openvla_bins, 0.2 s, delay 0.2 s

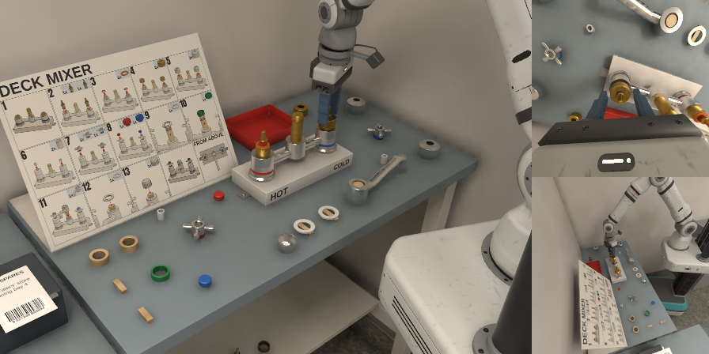R 132 -135 1284, -5 83 56, -44 49 -75, 47. Camera 725, 4 -82 -57

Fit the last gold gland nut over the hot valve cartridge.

125 113 137 131 85 99 120
